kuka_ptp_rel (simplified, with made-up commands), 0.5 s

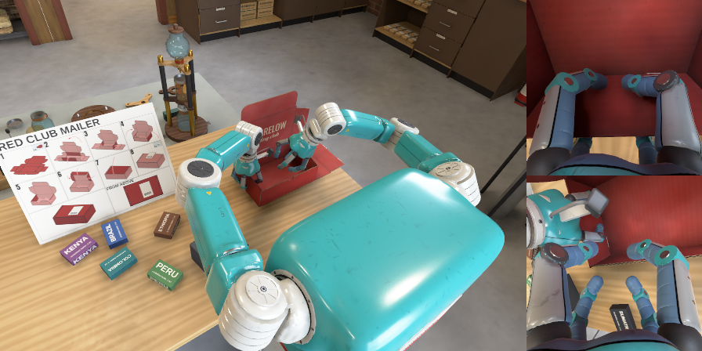R joints 60 45 -43 122 -115 89 50, 448 -107 149, 35 34 -88, -80 -39 -46, 46, tips 0 -31 123, 27 0 123, 0 28 123, -28 0 123. L joints 91 13 -86 57 -85 76 -75, 519 -14 31, 0 -2 -100, -73 -69 1, 19, tips 0 19 120, 19 0 121, 0 -13 118, -12 0 117. Torso joints 393. Base. Camera -119 420 861, 55 -43 -71, -55 -83 8

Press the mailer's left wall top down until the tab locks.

R: PTP_REL {A1 -1.85, A2 -11.76, A3 -4.45, A4 0.96, A5 -20.12, A6 6.11, A7 34.14}
R: GRIP(30.5)
R: SET_thumb({thumb_x 0.0, thumb_y 7.5, thumb_z 0.0})
R: SET_index({index_x -6.8, index_y 0.0, index_z 0.1})
R: SET_middle({middle_x 0.0, middle_y -5.4, middle_z 0.0})
R: SET_ring({ring_x 5.4, ring_y 0.0, ring_z 0.0})
L: GRIP(4.5)
